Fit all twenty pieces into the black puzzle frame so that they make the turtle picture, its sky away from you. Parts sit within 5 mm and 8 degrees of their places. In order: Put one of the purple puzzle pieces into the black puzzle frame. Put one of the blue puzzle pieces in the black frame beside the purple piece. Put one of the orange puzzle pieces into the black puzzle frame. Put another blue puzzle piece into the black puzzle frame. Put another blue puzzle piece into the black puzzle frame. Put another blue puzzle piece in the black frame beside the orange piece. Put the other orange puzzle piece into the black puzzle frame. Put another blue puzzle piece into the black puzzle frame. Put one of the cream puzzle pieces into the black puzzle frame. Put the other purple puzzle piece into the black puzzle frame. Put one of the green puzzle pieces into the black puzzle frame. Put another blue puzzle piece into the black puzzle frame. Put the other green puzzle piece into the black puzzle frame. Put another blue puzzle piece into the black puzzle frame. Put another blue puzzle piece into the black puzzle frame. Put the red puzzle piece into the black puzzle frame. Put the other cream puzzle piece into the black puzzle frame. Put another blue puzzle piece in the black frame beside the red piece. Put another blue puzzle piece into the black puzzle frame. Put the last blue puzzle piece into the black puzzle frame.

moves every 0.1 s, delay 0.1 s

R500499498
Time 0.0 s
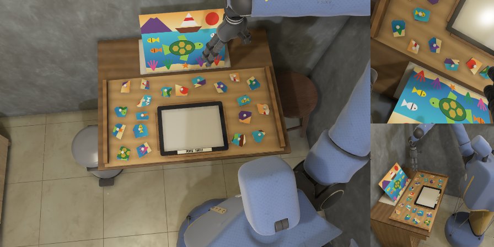C570 R537768423500600500412500452152t500408677i515590678m485590678e633644376

B499500502
B498501508
R499498499 B495502517
B492503526
B490504534
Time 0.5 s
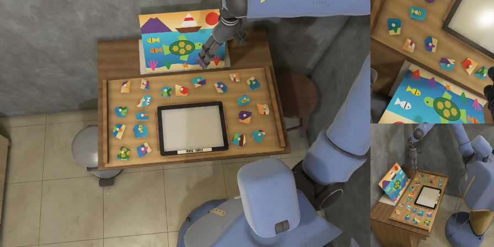C570 R530768421500600500415500448152t500408677i515590678m485590678e628645377

B488506542
B486507550
B483507558
B481507564
B479508569
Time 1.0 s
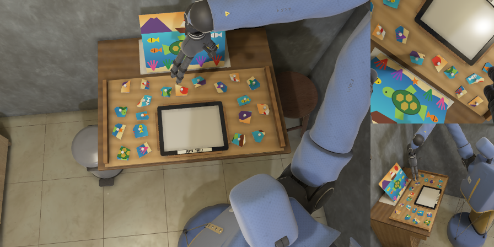C570 R500768405500600500426500433152t500408677i515590678m485590678e604644380

B478509575
B477509579
B476509583
B475509585
B475510585
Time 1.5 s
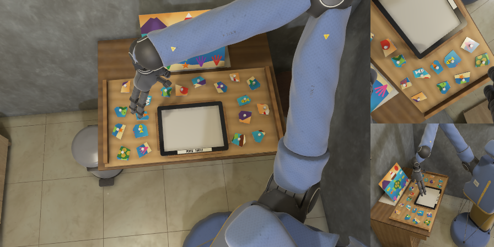C570 R461768371500600500448500415152t500408677i515590678m485590678e568644377

B474510588
B474510587
B475509585
B475509583
R501499499 B476509580
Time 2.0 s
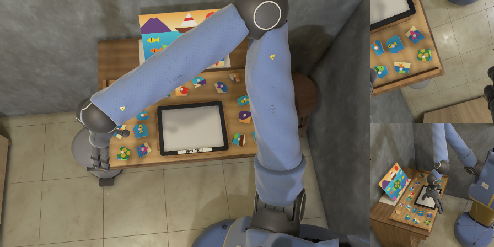C570 R431768323500600500476500403152t500408677i515590678m485590678e531644361

B478509575
B479508571
B480508566
B483507560
B485506552
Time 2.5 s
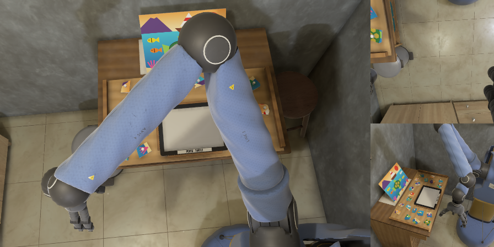C570 R419768279500600500501500400152t500408677i515590678m485590678e507644341

B487506545
B489505537
B492503528
B494502520
B497502511
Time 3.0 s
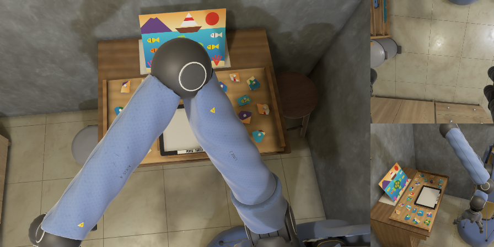C570 R417768257500600500513500401152t500408677i515590678m485590678e496644329

hold
hold
hold
hold
hold
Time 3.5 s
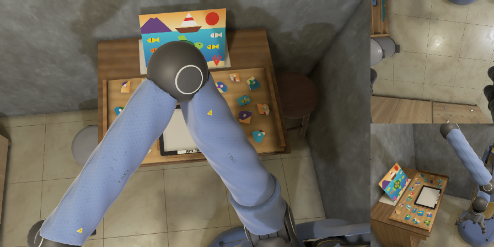C570 R417768256500600500514500401152t500408677i515590678m485590678e496645329

hold
R501497499
R501494499e498497501
R501490499e498492501
R502486499e498488501
R502483499e498486502
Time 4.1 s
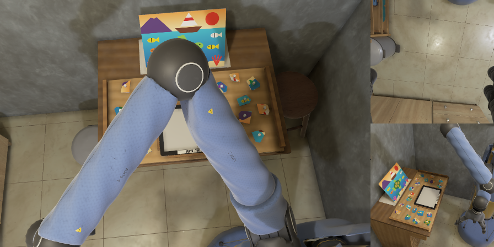C570 R417765256500600500514500401152t500408677i515590678m485590678e496641329

R501480499e498483502
R501476499e498480501
R501473499e499478501
R501470499e501477500
R502474499e500479500
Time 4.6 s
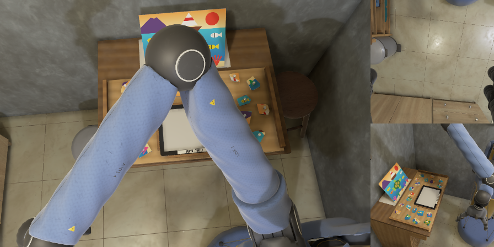C570 R417753256500600500514500401152t500408677i515590678m485590678e497630329

R502477499e498481501
R501477499e498480501
R501476499e498480501
R502476499e499480501
R502478499e498480501
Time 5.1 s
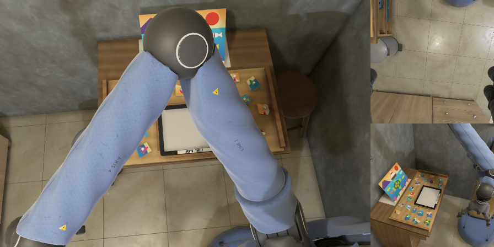C570 R417741256500600500514500401152t500408677i515590678m485590678e497618329

R501478499e498480501
R501478499e497480501
R501476499e498479501
R502477499e498480501
R502477499e498481501
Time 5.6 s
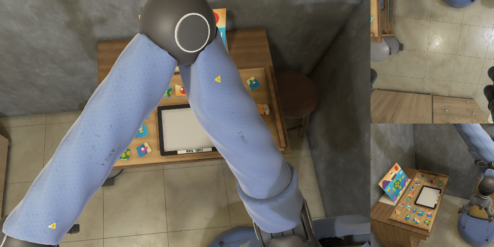C570 R417730256500600500514500401152t500408677i515590678m485590678e497607328

R502477499e498481501
R501476499e498480501
R501477498e498480501
R501478498e497481501
R502477499e498480501
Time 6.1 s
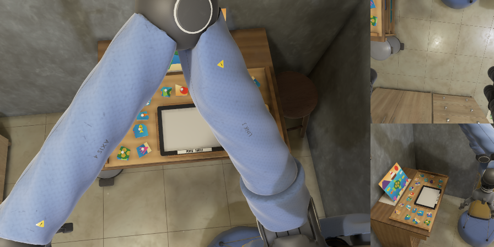C570 R417719256500600500514500401152t500408677i515590678m485590678e497596328

R502477499e498480502
R502476499e499480501
R501477499e498481501
R501478499e498481501
R502479499e497481501
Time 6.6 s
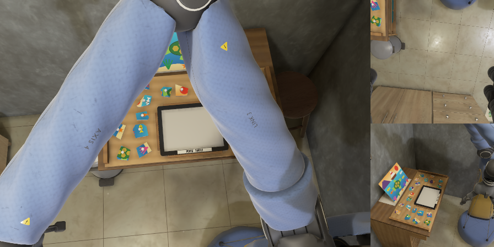C570 R417707256500600500514500401152t500408677i515590678m485590678e497585328

R502478499e498480501
R502477499e498480501
R501477498e498480501
R501476498e498481501
R501477499e498481501
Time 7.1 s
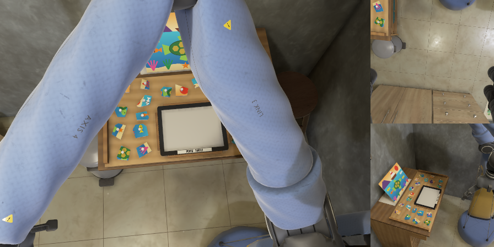C570 R417696256500600500514500401152t500408677i515590678m485590678e497574328

R502477499e498480502
R502477499e498479502
R502476499e498479501
R502476499e498480501
R502477498e498480501
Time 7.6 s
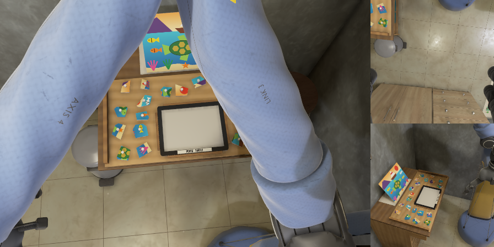C570 R417686256500600500514500401152t500408677i515590678m485590678e497564329

R502479498e497481501
R501481499e496482502
R501485499e495485502
R501489499e496490502
R502493499e498496502
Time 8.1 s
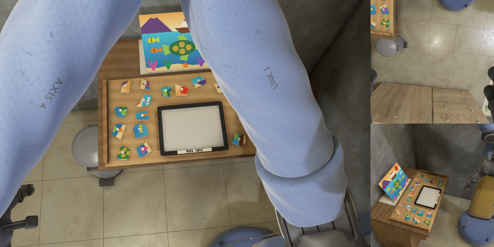C570 R417677256500600500514500401152t500408677i515590678m485590678e496553329

hold
hold
hold
R502499499
R505503504500502500500e494511513
R509510511500505500500e492521526
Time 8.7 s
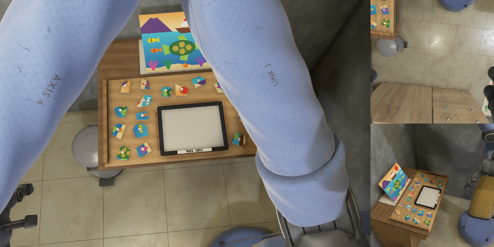C570 R418677256500600500513500401152t500408677i515590678m485590678e495554330

R514521524500509500500e496526535
R519531534501513501500e503527539
R524536540501515501500
R525538541500515500500
R525538540500515500500
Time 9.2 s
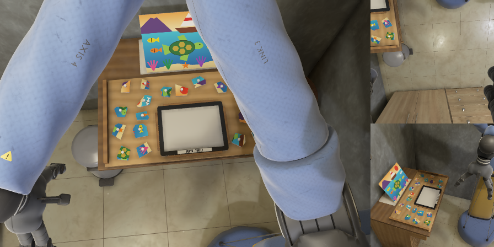C570 R427693274500600500491500400152t500408677i515590678m485590678e498568351

R524538540500516500500
R524538540501516500500
R524539541501516500500
R524539541501515500500
R525539542501515500500e523536536
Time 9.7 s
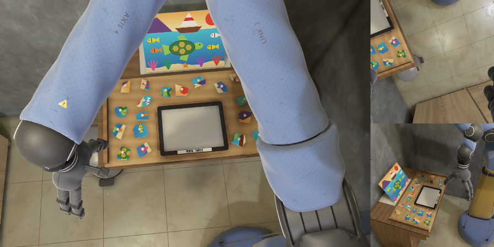C570 R439715296500600499463499407152t500408677i515590678m485590678e506586372

R525538542501516500500e525538535
R524537541501516500500e527544536
R523538540501515500500e530550538
R523538540501515500500e532550534
R522536538501515500500e530525520
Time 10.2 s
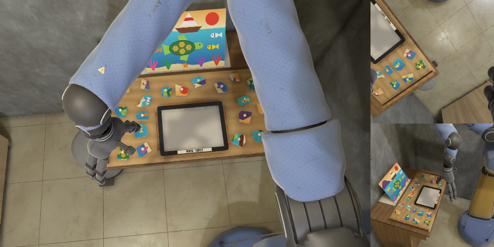C570 R451736318500600499439499421152t500408677i515590678m485590678e522609390

R520533535501514500500e526503508
R520531535502513500500e526501507
R522534537501514500500e528508509
R523536541501515500500e526504508
R524538543501516501500e521498503
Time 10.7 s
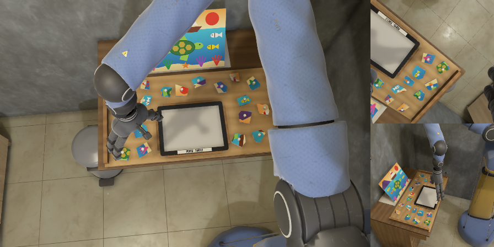C570 R461755338500600499421500439152t500408677i515590678m485590678e535611394

R523536540501515501500
R520531533501513500500
R515523526501510500500
R510514517501506501500
R507507509501504501500
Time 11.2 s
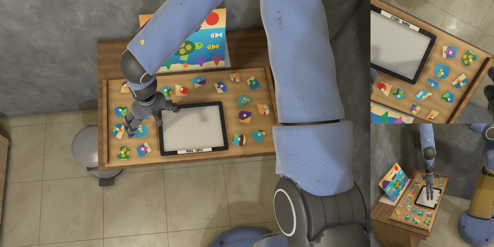C570 R470769354500600500410500456152t500408677i515590678m485590678e540611395

R504502503
R502499500500500500500
R501499499
hold
hold
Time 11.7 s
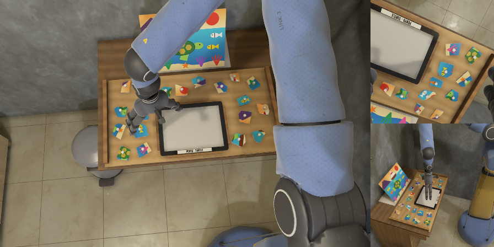C570 R471771356500600500409500458152t500408677i515590678m485590678e541610395

hold
R501497497
hold
R501497498
hold
hold
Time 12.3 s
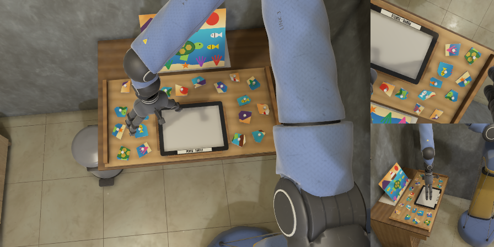C570 R471770355500600500409500458152t500408677i515590678m485590678e541610395

R509499499500504500500
R520500500500509500500
R535501502500515500500
R548501503500521500500
R556502504500525500500
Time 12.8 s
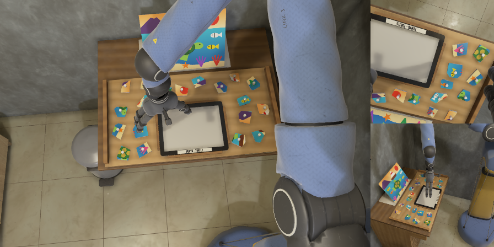C570 R483771356500600500403500477152t500408677i515590678m485590678e546603393

R560503504500527500500
R560503505499527500500
R560503505499527500500
R559503504500527500500
R559503504500527500500
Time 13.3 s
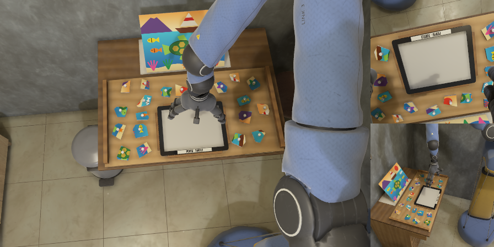C570 R514774359499600500403499526152t500408677i515590678m485590678e559591387

R559503504499527500500
R558503505499526499500
R552503504500523499500
R542502503500519500500
R530501501500514500500
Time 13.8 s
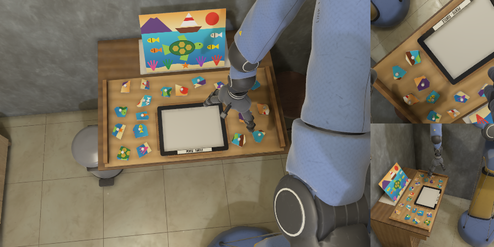C570 R542776362499600500424499565152t500408677i515590678m485590678e569585383

R518500501500508499500
R508499500500503499500
hold
R500499499500500500500
hold
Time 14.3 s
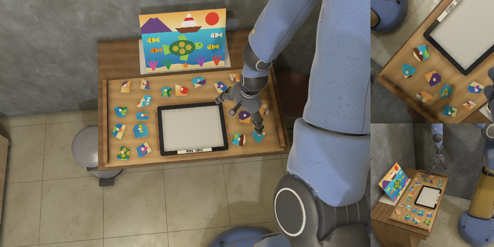C570 R547776362500600500429500570152t500408677i515590678m485590678e571584382

hold
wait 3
R499499499
hold
hold
hold
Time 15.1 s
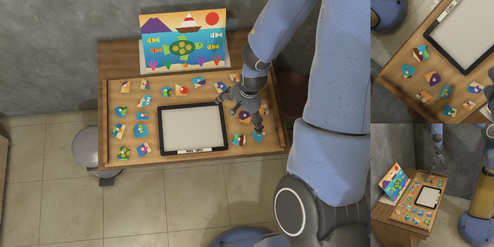C570 R546776362500600500429500570152t500408677i515590678m485590678e571584382

Rt500494496i500498499m500498499
Rt500509503i500482505m500482505
Rt500525509i500480506m500480506
Rt500525509i500480505m500480505
Rt500526507i500479504m500479504
Rt500518503i500479502m500479502
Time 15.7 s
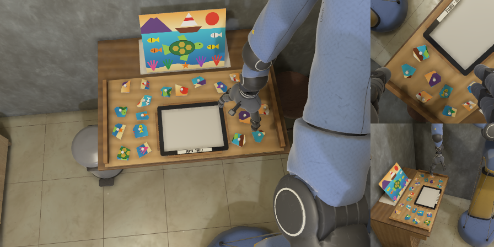C570 R546776362500600500429500570118t500429684i515569684m485569684e571584382

Rt500514502i500479502m500479502
Rt500510500i500479500m500479500
Rt500508500i500482499m500482499
Rt500509499i500487498m500487498
Rt500510499i500491498m500491498
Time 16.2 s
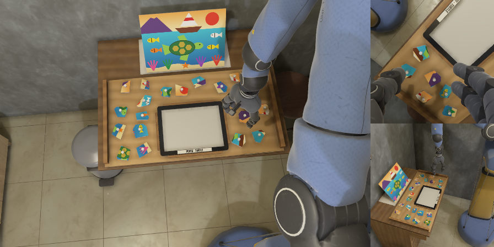C570 R546776362500600500429500570064t500450686i515537685m485537685e571584382

Rt500510498i500493498m500493498
R501500499t500527493i500480494m500480494
R503506502t500518493i500489495m500489495
R506515507t500514493i500494496m500494496
R512529514t500503496
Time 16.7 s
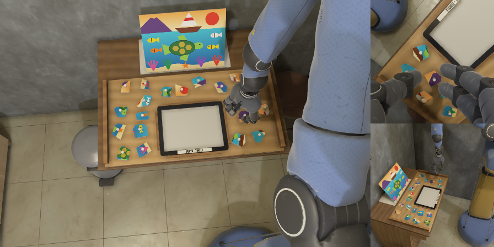C570 R547779364500600500429500570022t500476678i515520679m485520679e570587384

R517541520
R520548523
R521550524
R520549524
R520548524501501500500
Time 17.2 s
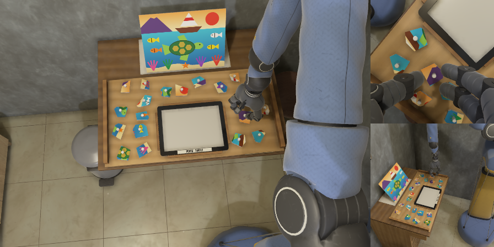C570 R557804376500600499429500570022t500477676i515522678m485522678e565609395

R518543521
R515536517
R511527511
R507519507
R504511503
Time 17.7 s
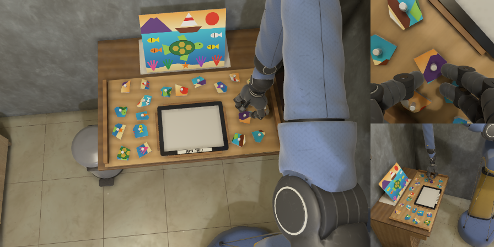C570 R564822384500600500429500571023t500477676i515522678m485522678e559626401

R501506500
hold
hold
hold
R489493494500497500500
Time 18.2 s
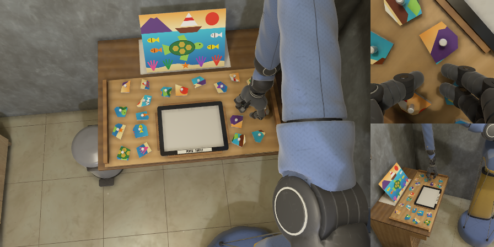C570 R564823385500600500429500571023t500477676i515522678m485522678e558628402

R479490489500494500500
R475495488500493500500
R480504490500495500500
R488506494500497500500
hold
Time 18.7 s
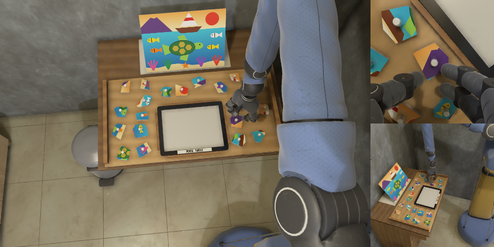C570 R555823380500600500423500564023t500477676i515522678m485522678e557628402

hold
hold
hold
R500499499
R499502498
R497507496
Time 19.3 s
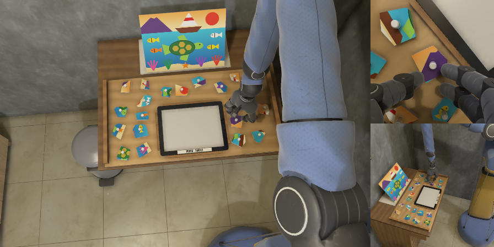C570 R555823380500600500423500564023t500477676i515522678m485522678e557629402

R497510495
R498510496
R500508498
R500505499
R500503499
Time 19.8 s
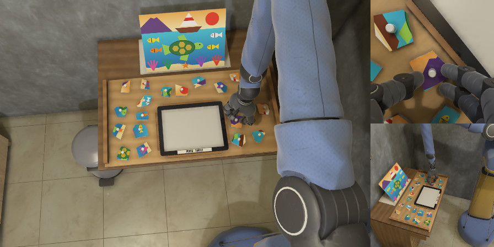C570 R554828379500600500423500564023t500477676i515522678m485522678e555634403

R500501499
R501500499
hold
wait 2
R500500500
R500501499
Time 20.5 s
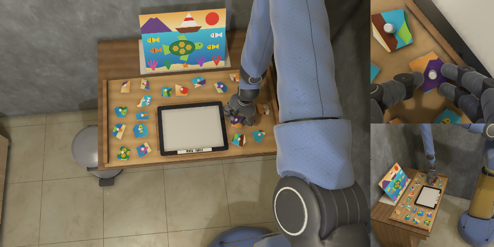C570 R554829379500600500423500564023t500477676i515522678m485522678e554635403

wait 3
R501500499
hold
R500500500
hold
R500500499
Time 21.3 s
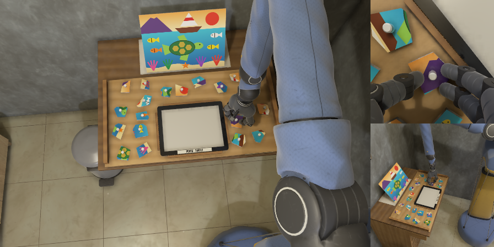C570 R554830379500600500423500564022t500477676i515522678m485521678e554635403

hold
hold
R500499499
R500498499
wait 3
Rt500505500i500495500m500495500
hold
Ri500495500m500495500
Rt500505500i500495500m500495500
Ri500495500m500495500
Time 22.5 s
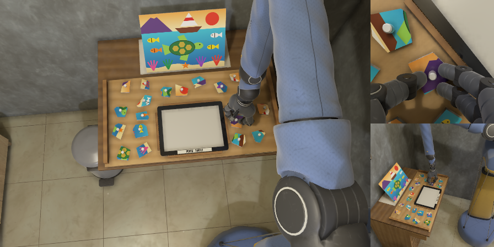C570 R554830379500600500423500564013t500481676i515517678m485517678e554635403

Rt500504500i500495500m500495500
Rt500505500i500495500m500495500
Rt500502500i500498500m500495500
Rt500501500m500498500
Rt500503499i500496498m500499499
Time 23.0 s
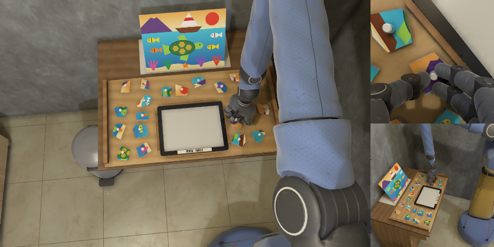C570 R554830379500600500423500564003t500486677i515513679m485510678e554635403

Rt500504498i500495498m500499499
Rt500505498i500494498m500498499
hold
hold
hold
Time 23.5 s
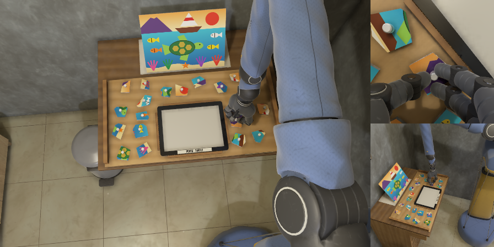C570 R554830379500600500423500564000t500487676i515512679m485507677e554635403

hold
hold
R501500499
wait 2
R500493499
R499486499500499500500
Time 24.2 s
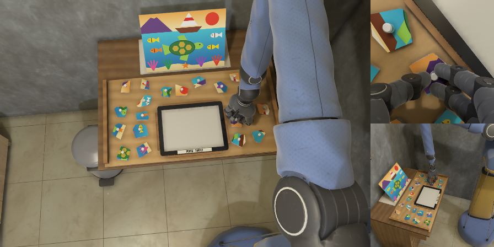C570 R554830379500600500423500564000t500487676i515512679m485507677e554635403

R496480500500494500500e509484497
R491479499500486500500e509483497
R480483499500474500500
R472490500500464500500
R467495500500458500500
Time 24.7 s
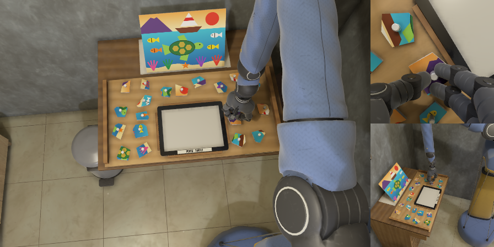C570 R548821379500600500409500541000t500487676i515512679m485507677e557627401

R464498501501454500500
R464499500501454500500
R465499500501454500500
R465498500500454500500
R465498499500454500500e495510502
